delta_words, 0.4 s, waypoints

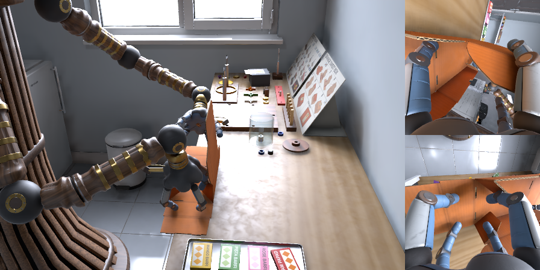R -68 757 1044, 10 93 35, 77 -30 56, 90, tips 0 -55 179, 55 1 179, -1 54 179, -55 0 178. L -44 698 1283, -8 34 -94, 80 -54 -26, 195, tips 0 111 178, 109 0 179, 0 -111 179, -110 0 179. Base. Camera 799, -1 45 89, 100 3 0

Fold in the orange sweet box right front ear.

R right 2 up 1 away 15 tipnear 5 open 1t500500500i502499500m501501501r500500500 L right 1 down 7 away 1 tipleft 1t500499501i528492484m501502501r501500500 B500500500
